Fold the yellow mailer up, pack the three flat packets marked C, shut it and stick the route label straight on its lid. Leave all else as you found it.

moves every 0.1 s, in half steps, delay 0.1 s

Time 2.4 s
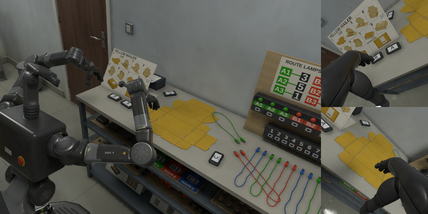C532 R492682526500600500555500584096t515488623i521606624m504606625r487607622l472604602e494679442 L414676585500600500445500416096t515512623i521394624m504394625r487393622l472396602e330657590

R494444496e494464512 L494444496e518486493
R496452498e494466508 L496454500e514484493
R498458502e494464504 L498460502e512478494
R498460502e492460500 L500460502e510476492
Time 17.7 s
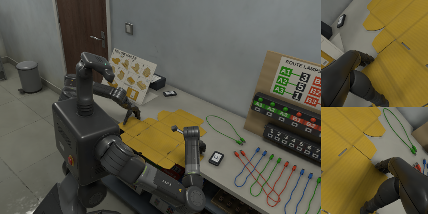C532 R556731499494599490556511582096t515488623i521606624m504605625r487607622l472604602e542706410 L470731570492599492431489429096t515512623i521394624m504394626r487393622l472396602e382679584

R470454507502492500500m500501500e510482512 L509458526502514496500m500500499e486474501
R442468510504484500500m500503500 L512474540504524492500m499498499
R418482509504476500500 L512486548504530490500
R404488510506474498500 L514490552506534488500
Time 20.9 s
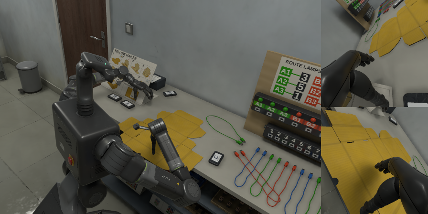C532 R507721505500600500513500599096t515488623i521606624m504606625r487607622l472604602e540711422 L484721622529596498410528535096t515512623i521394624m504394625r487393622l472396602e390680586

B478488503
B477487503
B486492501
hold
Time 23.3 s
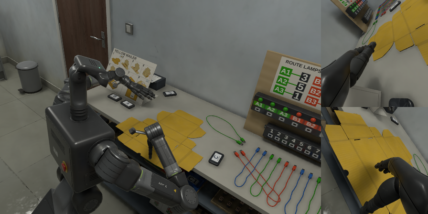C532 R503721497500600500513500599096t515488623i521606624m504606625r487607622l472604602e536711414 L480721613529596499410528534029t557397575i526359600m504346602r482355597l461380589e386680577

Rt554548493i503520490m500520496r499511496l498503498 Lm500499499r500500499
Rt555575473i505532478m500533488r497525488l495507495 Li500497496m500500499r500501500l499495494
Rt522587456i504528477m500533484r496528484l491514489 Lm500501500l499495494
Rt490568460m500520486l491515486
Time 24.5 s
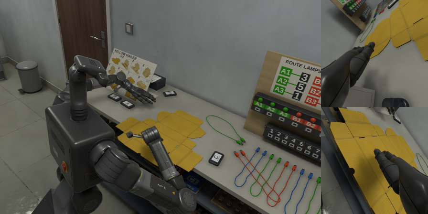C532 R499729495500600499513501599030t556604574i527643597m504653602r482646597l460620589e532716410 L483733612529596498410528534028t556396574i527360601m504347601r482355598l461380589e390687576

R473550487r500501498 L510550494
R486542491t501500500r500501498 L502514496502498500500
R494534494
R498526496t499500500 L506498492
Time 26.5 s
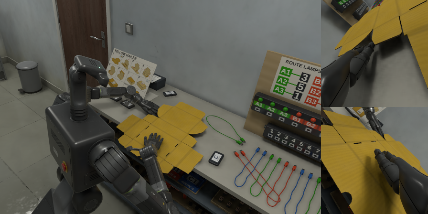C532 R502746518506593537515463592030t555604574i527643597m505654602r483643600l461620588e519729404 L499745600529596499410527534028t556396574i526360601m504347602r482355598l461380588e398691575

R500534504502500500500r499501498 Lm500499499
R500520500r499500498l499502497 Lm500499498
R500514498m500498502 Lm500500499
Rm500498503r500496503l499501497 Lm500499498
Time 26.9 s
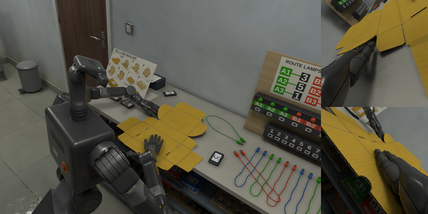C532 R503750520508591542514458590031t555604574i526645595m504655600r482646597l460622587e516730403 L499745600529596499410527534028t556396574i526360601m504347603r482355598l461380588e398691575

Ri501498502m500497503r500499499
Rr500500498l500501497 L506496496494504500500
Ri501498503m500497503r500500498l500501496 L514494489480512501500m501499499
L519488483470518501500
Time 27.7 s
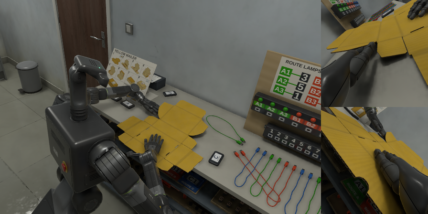C532 R503750520507591542514457589032t555604574i527646594m504656598r482646593l460623583e516730403 L501742595525593474414533539028t556396574i526360601m504347602r482355598l461379588e411692574

Ri501495505r500498503 L473458463484522511500i503495494
Ri500494506m501493508 L468464457488522512500i504495493m500500501e490480508
Rm501493509r500497504l500499502 L466470455494520512500i505495493e478480511
Rm501492509r500497505l500499502 L462476453500522512500i506496493m500501501
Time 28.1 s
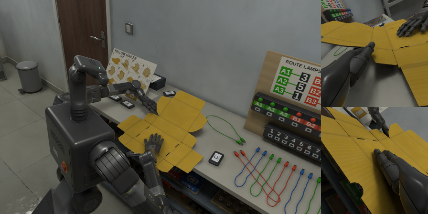C532 R503750520508590543514456589032t556604575i527645595m504657598r482647592l460624583e516731403 L495733587511591459418531548029t556396574i522359600m504346601r482355598l461379588e411688575

Rm501491510r500497505l500499502 L462482451504522512500i506496493
Ri500495506m501491510r500497505l500499502 L462490449508524512500i507496493
L466500451510528512500i507496493
Rt499500500i500495506m500492508r500496505 L468508455510528512500i508497493
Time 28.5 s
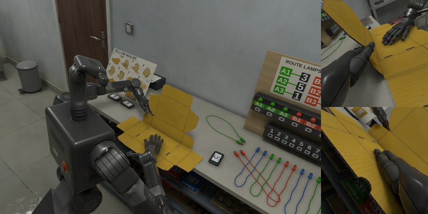C532 R503750520507590542514457589030t556604575i527644596m505654601r482645597l460623585e516730403 L487730578497592461423523559030t556396574i524357597m504347602r482355598l461379588e405686576

Rr500497504 L471514463506520512500i508501498
Rr500497504l500500499 L477514471502512510500i507499495
Ri499496505 Lt499499500i506498494
Rm500493508r500498502 L502498500500500500500i506500497
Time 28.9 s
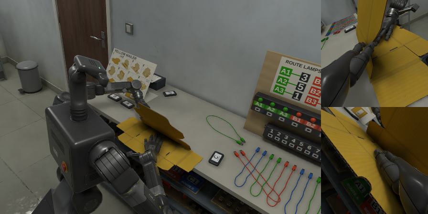C532 R503750520507590542514457589029t555604575i527643597m505653602r482644598l460622586e516730403 L482733572487593465428516568031t556397575i527354591m504347602r482355598l461379588e404686576

L521486523500490490500i505501501
Ri499496504r500499502 L534486541497482486500i503502503e514496499
Ri499497504 L536496551493476486500t500500499i502502504e518500499
Rm500493507e510494510 L530506549494478488500i501502504
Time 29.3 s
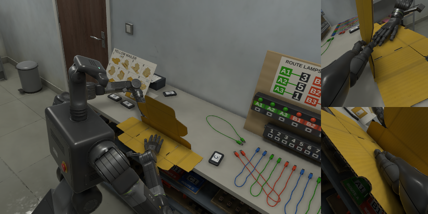C532 R503750520507590542514457589030t555604575i527643597m505653602r482645598l460622585e516730403 L485731576494593463425520563031t555396574i531353589m504347602r482355598l461379588e405686576

Ri499497503m500494507r500496505 L523514539496484490500t501500500i501502504
Ri500496504r500498502 L513514534498488492500i500501503
Ri500497503m500494506r501495505 L495512536500492494500i499501503
Rm500491509r501496504 L474508547502494496500i497502504
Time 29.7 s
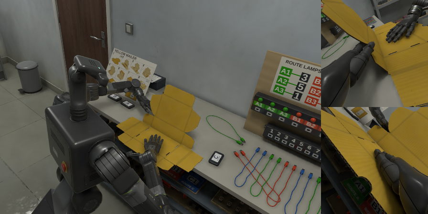C532 R502750520507590543514457589029t555604575i527643598m504653603r482644598l460622585e517730403 L491733586506591459419529552030t556396574i531355594m504347602r482355598l461379588e410688575

Rm500491508r500499501 L450504558i496501503
R500504492488500502500m500495505 L432498555504498498500
R499484484484500503500i500498501m500495505r500500499 L423486539508496498500l500501500
R497466472482496503500i500498501 L418476511514496499500
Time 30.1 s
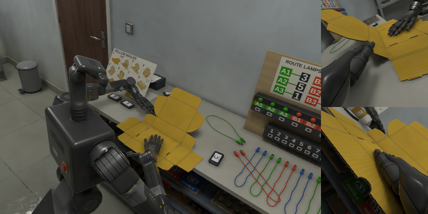C532 R502749520507590542514457589028t555604575i527642599m504652603r482644599l460622585e518730403 L482734595509591460419530550030t556396574i528356596m504347602r482355598l461379587e407687576

R496460458486488503500i500499499m500496503r500501499 L421462479518496501500e372466503
R496462444492480502500i500503496m500500499r500501499 L424454453520498503500l499496495e368456493
R499470430494474500500m500505495 L428450439522498503500e371448483
R501476420496468500500 L437450432522498501500
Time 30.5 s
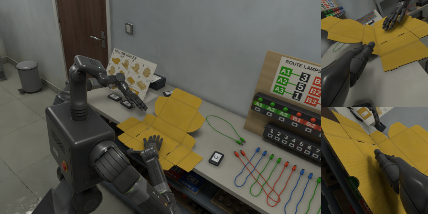C532 R502742511502594535505465594025t555604575i526639603m504648607r482644598l460622585e527720396 L464727593509596474417522552029t556396574i527356597m504347602r482355598l461381589e377679575

R501480416498464500500i501504496m500504497 L459454431520498501500
R499482416498464502500 L489462432518498501500
R499482418498464502500 L527468433516500501500
R501482426498468502500i500503496 L555474430514502499500
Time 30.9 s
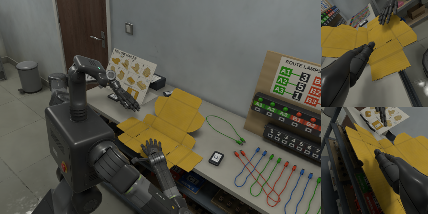C532 R501739496496594533485467593029t555604575i527641600m504654602r482644598l460622585e533707384 L457719581508599487416514553029t556396574i527356597m504347602r482355598l461380588e365672572

R502488456i500502497 L577478429514502499500
R503496486500494502500 L587480431514502499500
Ri500503497 L593480430512502500500
L591482430512502500500e587506523
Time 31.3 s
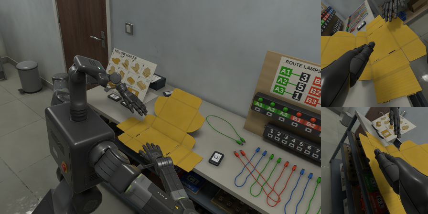C532 R501736486490594532472467590029t555604575i527641600m504654602r482644598l460622585e536695375 L471715568508600497417508555029t556396574i527356597m504347602r482355598l461379588e373674575

L589482429514502499500e595502518
L589480431514502499500
L589480431512502498500
Ri500499500 L580484437512500498500
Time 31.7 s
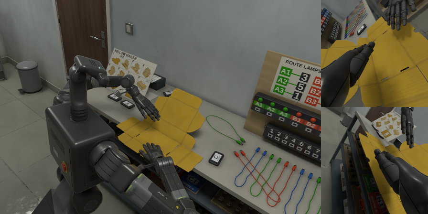C532 R501736486490594531472467590030t555604575i527645596m504654602r482644598l460622585e536695375 L492711552507599507417502556029t556396574i527356597m504347602r482355598l461379588e398676579

L547490462
Ri500499500
hold
R496498500 L496498500
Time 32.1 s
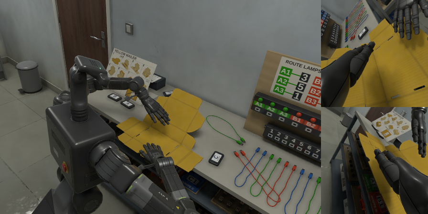C532 R502736486490594532472467590030t555604575i527643596m504654602r482644598l460622585e536695375 L501709546508599512417500556029t556396574i527356597m504347602r482355598l461379588e406676578

hold
Ri500500501 B497497507
B489489523
B481481541
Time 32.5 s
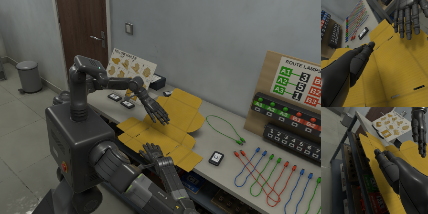C532 R501737486489594531471467590030t555604575i527643597m504654602r482644598l460622585e538695375 L499710546508599511417500555029t556396574i527356597m504347602r482355598l461379588e402676575

B476475553
B475473555
B477476549
B484484534
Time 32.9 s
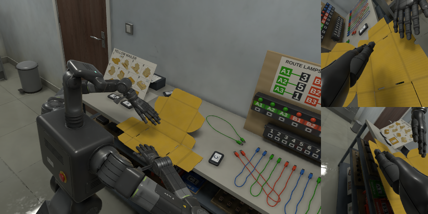C532 R494736482486594530459467585030t555604575i527643597m504654602r482644598l460622585e545695377 L485709541507599513410500544029t556396574i527356597m504347602r482355598l461379588e386676560

hold
hold
hold
hold
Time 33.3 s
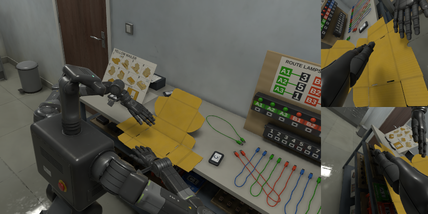C532 R492737481484594529455467583030t555604575i527643597m504654602r482644598l460622585e548695379 L479709540506599513408500538029t556396574i527356597m504347602r482355598l461379588e379676552

hold
hold
hold
hold
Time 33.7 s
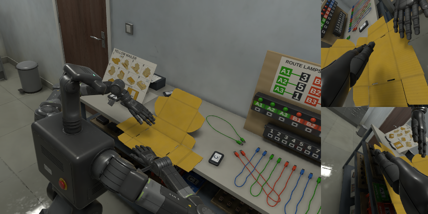C532 R492736481484594529455467583030t555604575i527643597m504654602r482644598l460622585e548695379 L479709539506599513408500538029t556396574i527356597m504347602r482355598l461379588e379676552

Li500499498r500499498
Lt504503502i499501501m500501501
Lt518519512i498510510m500508507r500501501
Lt521548530i496523519m500518515r502511511l501500501
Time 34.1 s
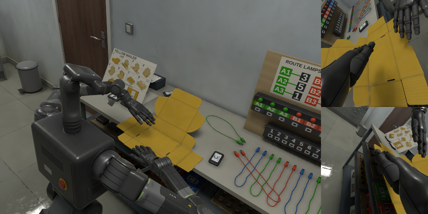C532 R492736481484594529455467583030t555604575i527643597m504654602r482644598l460622585e548695379 L479709539506599513408500538029t557397575i527358599m504347602r482354597l461379588e379676552

Lt498575543i495530520m500528517r504523519l506507508
Lt455588538i497520512m500536515r504528519l508510510
Lt445568519i499511505r503526513l509513511
Lm500515503r502517507l505508506
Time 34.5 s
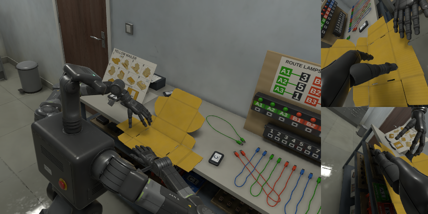C532 R492736481484594529455467583030t555604575i527643597m504654602r482644598l460622585e548695379 L479709539506599513408500539072t560472621i521391623m504379622r486377615l466386595e379676552

Lt483517497l503506504
Lt492505499i500503501m500504500r500505501l501504503
R480508501502500500500 L518510499500506498500t494501500r500503500l501503502
R452524502504498502500 L548528500500518498500t496497501i500501500m500501500r500500499l501500500
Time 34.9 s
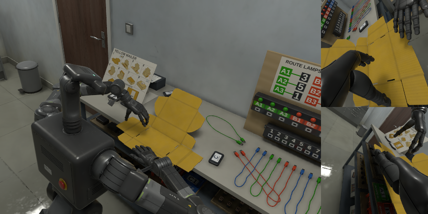C532 R492737481484594529455467583030t555604575i527643597m504654602r482644598l460622585e548696379 L479709539506599513408500539096t518511624i521397625m504395625r488395622l471396603e380676552

R432538503506498504500 L570544499500526496500t498499500m500501500r500503500l501502501
R428542505506498504500 L578546499502528496500t499491502i500503501m500504500r500505500l500504502
R434546504506500502500 L574546499502526496500t500497500i500499499m499503500r500503500l500501500
R444552504506500502500 L570546499502524496500t500494502i500499500r500503500l500502501
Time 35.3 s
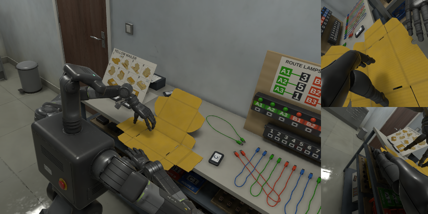C532 R480743482482593532454463581030t555604575i527643597m504654602r482644598l460622585e543706382 L491717540510599512415502552094t515508624i521401626m505397625r488398622l472399604e391681552

R470554507 L554546500502520496500t500485503i500504501m500504501
R494552512 L538548499502514496500t500500499i500499499m500503500l500500501
R517538523 L520550499500508496500t500505498
R527518533 L508552500t500508498i500497499l500501501
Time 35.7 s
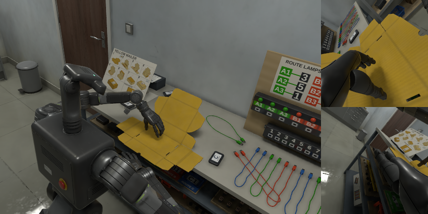C532 R474755484481592534455461580030t555604575i527643597m504654602r482644598l460622585e537715384 L504728540514598511424503564081t515498626i521403627m504401625r488401622l472399604e404688549

R525490531 L500538500t500487501i500507501m500505500
R515466517498500498500 Lt500501500i500500499m501500500
R506452508494502496500 Lm500499500
R504446506490504494500l500501499 L498520504498500500500i500496499
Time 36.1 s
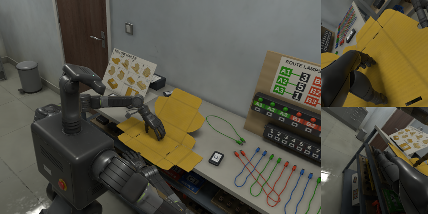C532 R478753489481593533455462581030t555604575i527643597m504654602r482644598l461622586e540713388 L505732539514598512424503565086t513504625i521404626m504403625r488401622l472401605e405689548

R504444508488506494500l499502499 L496518506t502500500
R506446510488506492500
R511446516490504492500 Lt502499500
R515450519490504492500 Lt503499500
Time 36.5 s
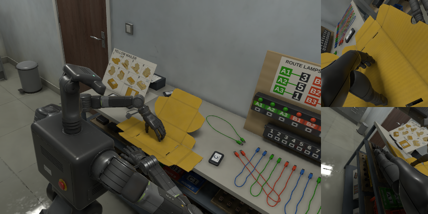C532 R479744489486596526456471585030t555604575i527643597m504654602r482644598l461621588e542712393 L505732539513598512424502565090t514506624i521401625m504402625r488401622l472401605e406689548

R519454525492506494500 Lt503498500
R521462531494508496500l498503496
R523464533492510496500
R521462529490516494500l497504494 Lt504498501
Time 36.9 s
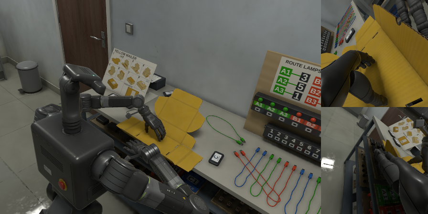C532 R483736493490598519458478588030t555604575i527643597m504654602r482644598l462620589e544708402 L505732539513598512424502565090t514506624i521401625m504402625r488401622l472401605e406689548

R517462523488524492500
R513464520484528493500l496505493 Lt505497501
R511470518482532495500
R507476516482534497500l495504493 Lt506497501
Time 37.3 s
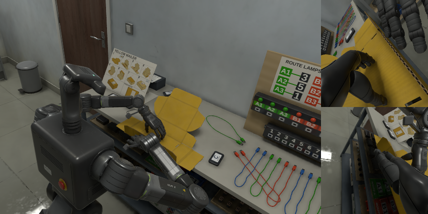C532 R486728498497600509472490596030t555604575i527643597m504654602r482644598l462621588e545705416 L505732540513598513424502565089t513506624i521401625m504402625r488401622l472401605e406689548

R503482514480536497500r499500500l496504493 Li500501500
R501486516478536497500l499503495 Lt507497501
R501490518478534499500l501502498e485482569
R499490518478534499500r495501499e482482565 Le490504500
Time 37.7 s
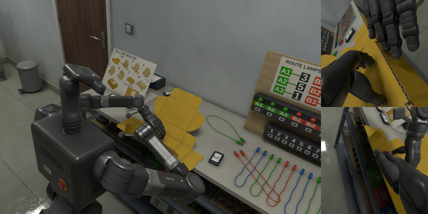C532 R486724500500600496495504600030t555604575i527643597m504654602r487643599l458624584e542703429 L505732540513598513424502565089t513505624i521401625m504402625r488401622l472401605e406689548

R499492518478536501500l501501499 Lt508497501
R497492520476534503500r494501499e478480559 Lt508497502
R499496518482528503500m500498502r493502498e486478545 Lt509497502i501501501
R502500510490514500500m499497503r494502498
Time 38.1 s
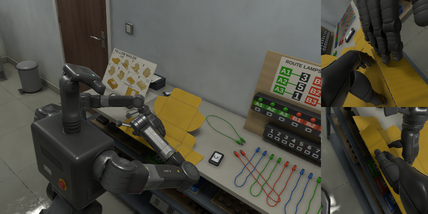C532 R486722502497599484515517598030t555604575i527643597m505654602r484644598l460625583e538700438 L505732540513598513424502565088t513505624i521402625m504402625r488401622l472401605e406688548

R504506498502498500500m498498501
R506510488512482500500m499502497r496501499 Lt503497501i500503500m500501500
R507514484518470499500r497499500 Lt502489502i499507501m500504500
R507516482520466499500r499499501 Lt502479502i499511501m500506500
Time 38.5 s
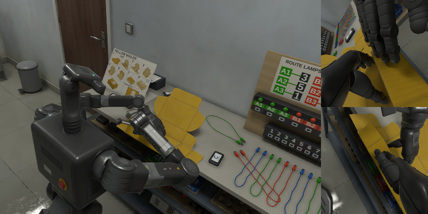C532 R486722503497599484514516598029t555604575i527643597m504652604r480645598l460625583e539699438 L505732540513598513424502565087t514504625i521402626m504402625r488401622l472401605e406688548

R505518482522466499500r500502497 Lt502477502i500513502m500506500
R503520484522468501500r500504494 Lt503479501i500510501m500503500
R501522484520468503500r501505494 Lt503486501i501505500m500499500
R499526484520466505500r501504493 Lt503491500i501501500m500497500
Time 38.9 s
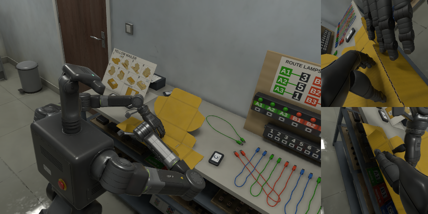C532 R486725500500600500491500600029t555604575i527643597m504653602r479642601l460625583e544702424 L504732540514598512424502565077t512500626i520408627m504408625r488401622l472401605e405688548

R497530486520466505500r501504494 Lt503494500i501499500m500496500
R495532486520468507500r501503495 Lt503496500i501497500m500497500
R489530478516472505500r501500499l500499501 Lt503498500i501496499m500498500
R483526465510478504500r501500500 Lt503499500i501495499m500498500
